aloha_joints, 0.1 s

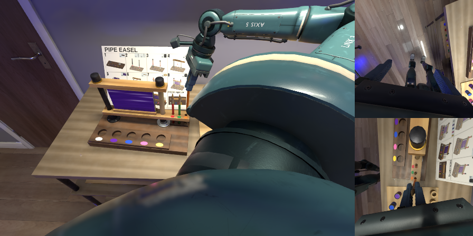R joints 68 112 -73 117 -75 71 139, 300 -473 246, 18 19 -97, 71 -70 0, 8. L joints 105 50 -87 119 -75 98 -109, 376 180 336, 0 0 -100, 0 -100 0, 110. Torso joints 507. Base. Head -56 48. Camera 74 -65 593, 37 -55 -75, -83 -56 0
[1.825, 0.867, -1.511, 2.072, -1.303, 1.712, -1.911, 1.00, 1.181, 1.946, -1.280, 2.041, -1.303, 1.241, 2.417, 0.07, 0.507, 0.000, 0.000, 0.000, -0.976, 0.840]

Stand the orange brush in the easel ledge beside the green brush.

[1.825, 0.868, -1.510, 2.073, -1.303, 1.712, -1.911, 1.00, 1.175, 1.935, -1.284, 2.042, -1.312, 1.230, 2.426, 0.00, 0.507, 0.000, 0.000, 0.000, -0.975, 0.840]
